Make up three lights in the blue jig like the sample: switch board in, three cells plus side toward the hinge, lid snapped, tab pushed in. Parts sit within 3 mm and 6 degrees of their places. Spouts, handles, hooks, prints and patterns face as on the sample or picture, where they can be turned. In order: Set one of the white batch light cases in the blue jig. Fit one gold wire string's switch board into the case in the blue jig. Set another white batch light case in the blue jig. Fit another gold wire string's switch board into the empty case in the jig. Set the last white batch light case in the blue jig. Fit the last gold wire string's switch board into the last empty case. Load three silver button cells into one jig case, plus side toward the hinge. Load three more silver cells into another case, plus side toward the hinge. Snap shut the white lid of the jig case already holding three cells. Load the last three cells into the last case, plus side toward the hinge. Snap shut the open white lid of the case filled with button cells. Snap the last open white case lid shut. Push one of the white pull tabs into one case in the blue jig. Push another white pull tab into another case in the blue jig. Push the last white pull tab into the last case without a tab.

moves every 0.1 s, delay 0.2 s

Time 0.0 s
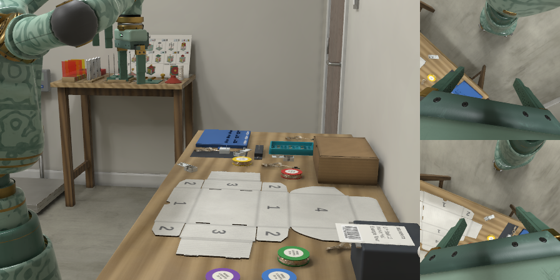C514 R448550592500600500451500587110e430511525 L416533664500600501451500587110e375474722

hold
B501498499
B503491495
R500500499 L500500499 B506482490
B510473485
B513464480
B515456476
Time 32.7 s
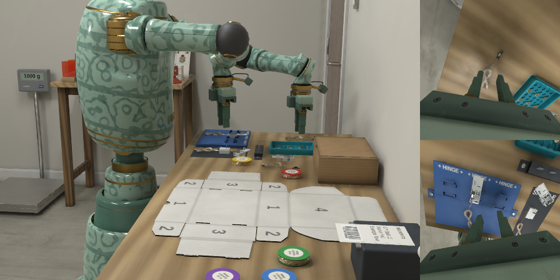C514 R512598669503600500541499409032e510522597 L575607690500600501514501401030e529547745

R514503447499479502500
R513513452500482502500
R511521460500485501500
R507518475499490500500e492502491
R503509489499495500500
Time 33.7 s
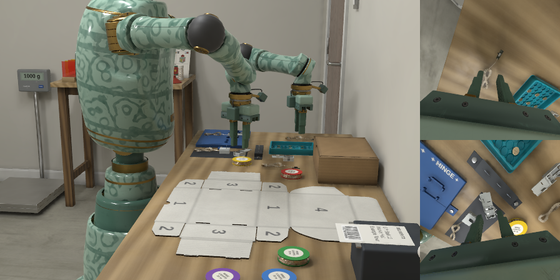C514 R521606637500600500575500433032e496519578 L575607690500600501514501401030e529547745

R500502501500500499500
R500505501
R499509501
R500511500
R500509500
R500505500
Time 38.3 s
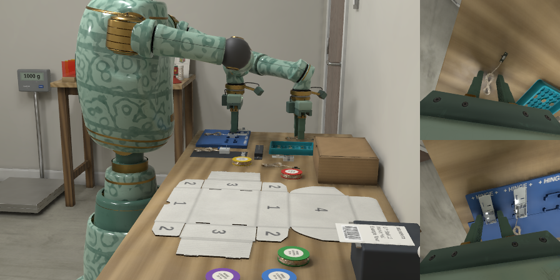C514 R521608701499600499486499401030e516535632 L575612691500600500514500401030e528550746

L500499501500500499470
hold
L499500500500500500500
hold
R500494499
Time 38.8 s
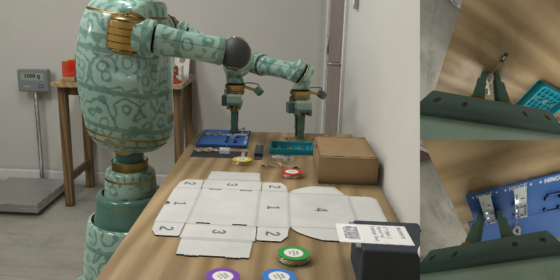C514 R521608701499600499486499401030e516535632 L575612692501600500514500401017e529550746

R501485497
R505479488 L499496500
R511477475 L499490500
R517482462 L493479502
R521490454 L482468505
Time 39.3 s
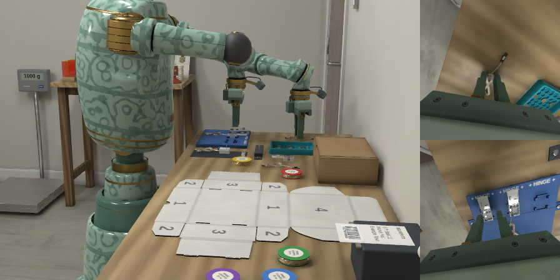C514 R523600696499600499486499401030e517530626 L574610691501600500514500401017e529549747

R522497450 L468468509500500499500
R522500449500499500500 L455479512500501499500
R523500449 L446491514501501499500
R523500449 L443498515501501500500
R523500449 L443501515501501500500
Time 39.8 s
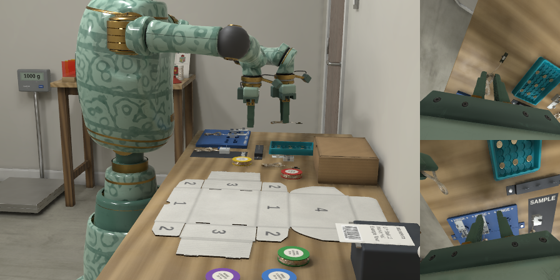C514 R535598670499600500487500401030e512526604 L557598696505600499514498401017e529545763

R523500449 L443501515500501499500
R523499449500499499500 L444501515
R523499449 L444501515501500499500
R523503450 L445506515501501499500e495505510
R523510451 L447513514501501499500e493513507
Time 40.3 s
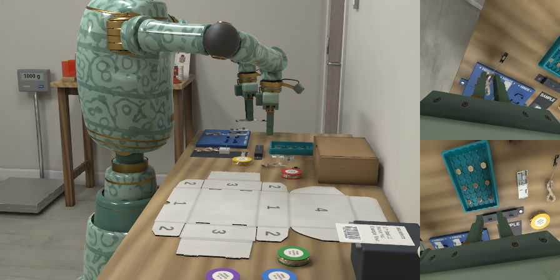C514 R547598642500600500488500401030e504523588 L528598703508600499512498401017e527544775

R519515459 L457517512e493515503
R513518471 L473515507500500499500
R506515485 L486511503
R502507494
hold
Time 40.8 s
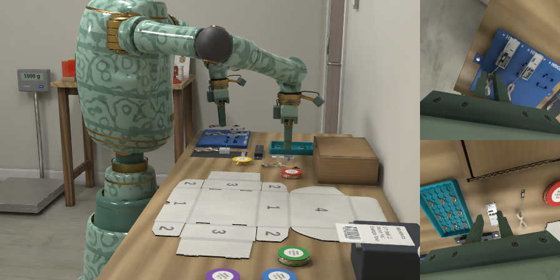C514 R556605624499600500488500401030e501527583 L509605707510599499512497401017e523551777

hold
hold
R500500501
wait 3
R500501500 L499501500
R500504500 L499502500
R500509500 L499502500
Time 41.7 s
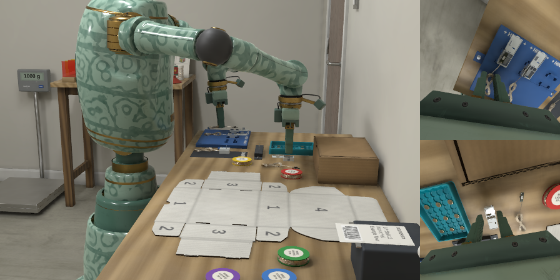C514 R556606623500600500488500401030e501527584 L509605707510600499512497401017e523551777

R500512500 L499502500
R500509500
R499505501 L499501500
R499502501 L500501500
R499501500500500500486 L500501501500500501500
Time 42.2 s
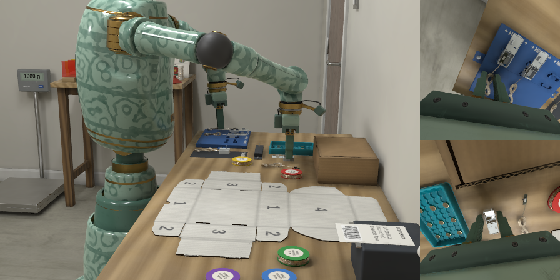C514 R556611623500600500488500401030e501530584 L509607707510600499512497401017e523552777

L500501501500498502500
R500499500 L499502500500497502500
L499502500
R500498500 L500503501500499501500
R499493500500500500492 L500504501
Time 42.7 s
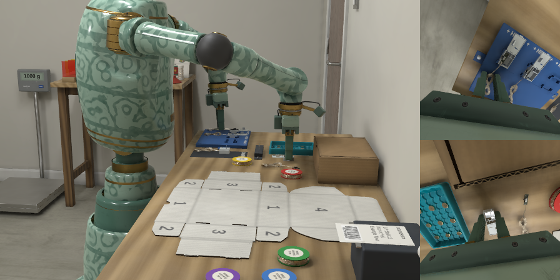C514 R556611623500600500488500401022e501530585 L509607707508600499514498401017e523552777

R499486501500498500500 L500505502501500501500
R496474504500492500500 L499506501501500501500
R493465508500484500500 L499507501501500502500
R488471512500476500500 L499506501
R485484515500469500500 L499507501
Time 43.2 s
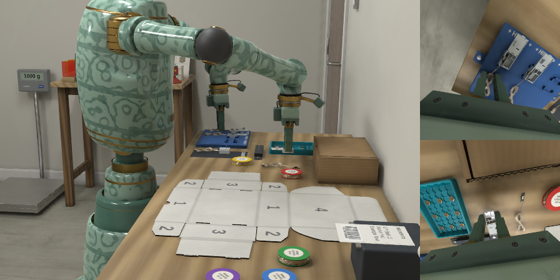C514 R555601625500600500500500400022e501524583 L509608707505600499515499401017e522553777

R485494517500466500500
R485498518500465500500
R484499518500465500500
R484499518500465500500
R484500517500465500500
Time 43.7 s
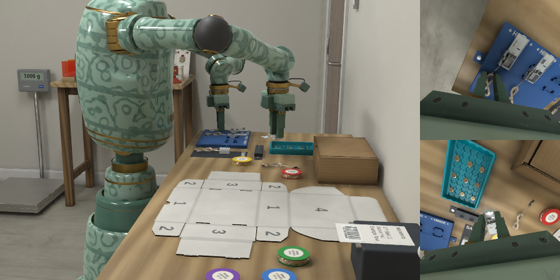C514 R547596634501600500558499418022e501519583 L509609707505600499515499401017e522553777

R485500517500465500500
R485500518499465500500
R484500518499465501500e506491509
R484500517500465501500e505491508
R484499517500465501500
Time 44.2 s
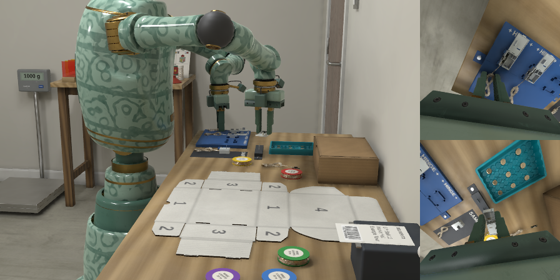C514 R538597643501600499595499470022e503516586 L509609707505600499515499401017e522553777

R484500518500465500500
R485500518500465500500
R485500517500466501500
R484499518500466501500
R484499518500465500500
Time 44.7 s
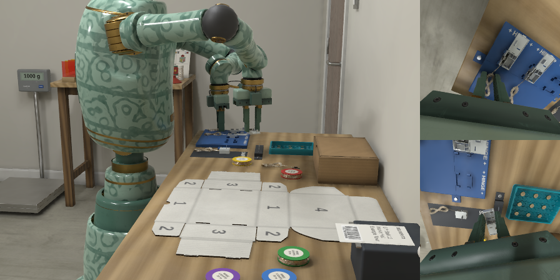C514 R530597652501600500594499534022e506513591 L509609707505600499515499401017e522553777

R484500518500465500500
R485500517500465501500
R485500517500465501500
R484503518500465500500
R485508517500467500500
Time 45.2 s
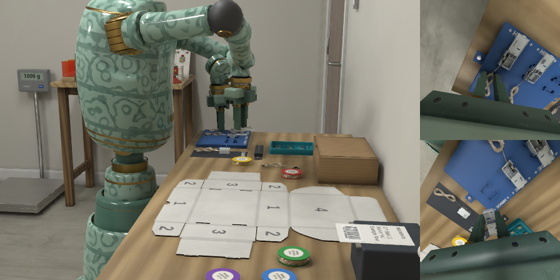C514 R522597662500600500554500584022e509509599 L509609707505600499515499401017e522553777

R488517514500473501500
R491522510501481501500
R495515505501490500500
R499506502500496500500
hold
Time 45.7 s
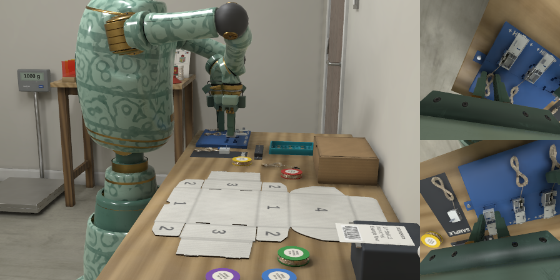C514 R516604668500600500514500599022e513513606 L509609707505600499515499401017e522553777

hold
hold
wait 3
R500499500500500499500
hold
hold
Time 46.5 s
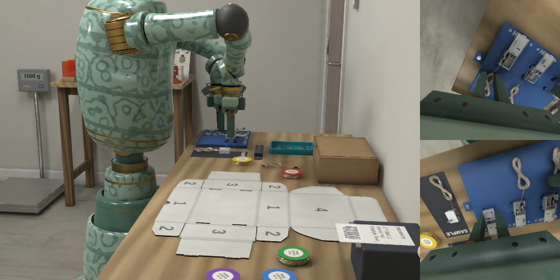C514 R516605668500600500513500599022e513513606 L509609707505600499515499401017e522553777

R500500500
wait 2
R500501500 L499503501
R501503500 L499502501
R501506501 L499501501
R500507501 L499501501500500500512
R500506500
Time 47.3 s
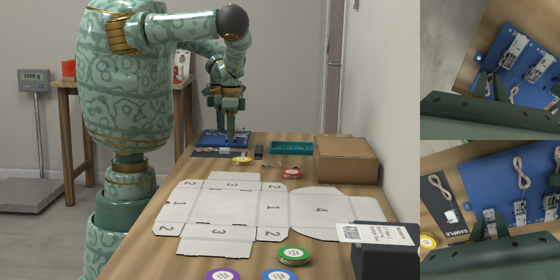C514 R516606668500600500513500599022e513514607 L509609707505600499515499401017e522553777

R500505500
hold
R499501500500500500510 L500498500
R499501500500500500508 L501489501500501500500
L504480505
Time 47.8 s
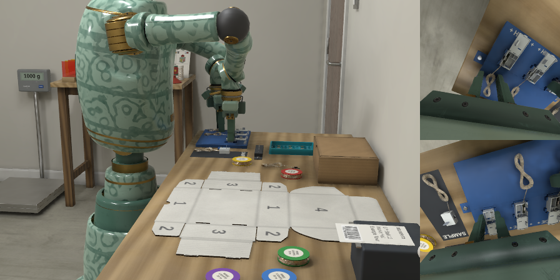C514 R516608668501600500514500599024e513515607 L509609708505600499515499401029e522553778

L512474517500503501500
R499499500 L520473529500506501500
R500491499500502500500 L526479539500507501500
R501481497500504500500 L528487545501508501500
R504476491500512500500 L527492549501509501500
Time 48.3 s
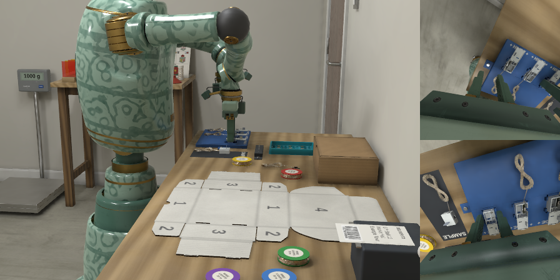C514 R516607668501600500515500599030e513514607 L516597719504600499507499400029e520542791

R508478485500522500500 L525493550500509502500
R510486479500529500500 L523492550500509501500
R512495476500533500500 L519492549500508501500
R512499475500535500500 L515493543501507501500
R512500475499535500500 L510495533501506501500
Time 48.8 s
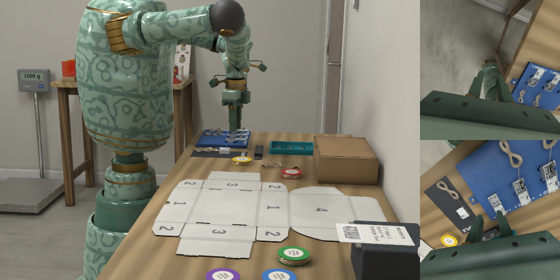C514 R521598660501600500553500585030e508510597 L529593745501600499491499400029e502536812

R512500474499535500500 L505498519
R513500475500535500500 L502499507
R513500475500535500500
R512500475500535500500
R512500475500535499500
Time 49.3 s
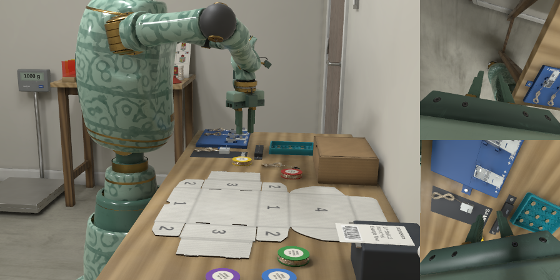C514 R527598646500600500594500535030e502513586 L532591755499600500486500401029e496533817

R512500475499535500500
R513500475499535500500
R513500475500535500500
R512500475500534499500
R512500475500534499500
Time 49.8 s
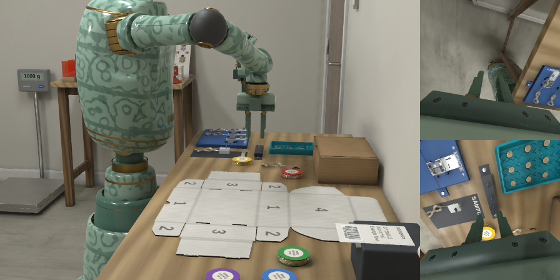C514 R534598633500600500596500471030e496516578 L532591755499600500486500401029e496533817

R512499475500535500500e492502492
R512499475500535500500
R513499476500535500500
R512500475500535500500
R512502475500535500500
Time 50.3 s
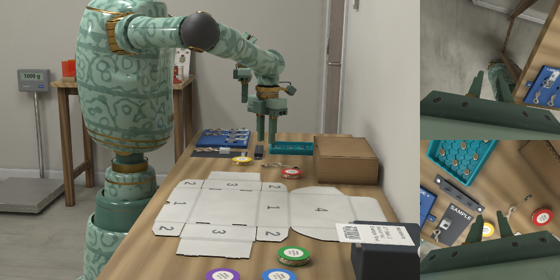C514 R541598619500600500559500419030e492518573 L532591755499600500486500401029e496533817

R512506476499534500500
R510515480499529500500
R507524484500522499500
R505519491500512499500
R502509497500505499500
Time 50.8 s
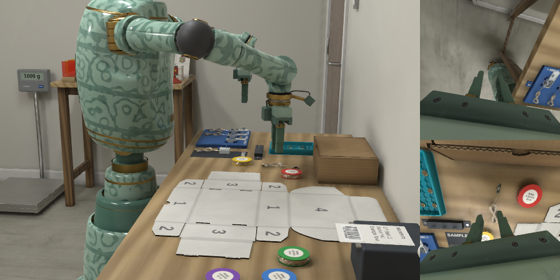C514 R546604608500600500507500400030e490524571 L532591755499600500486500401029e496533817

R500502500
hold
hold
R500500500
hold
hold
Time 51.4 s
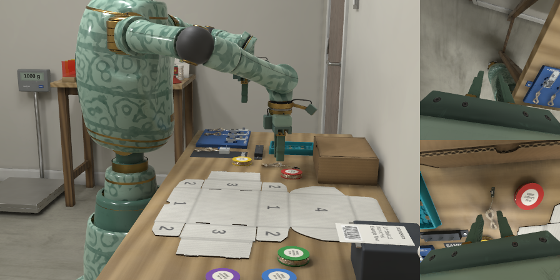C514 R547607607500600500502500400030e490525571 L532591755499600500486500401029e496533817

hold
R499502500499501501500
R499505500
R500509501
R500511501
R500508500
hold
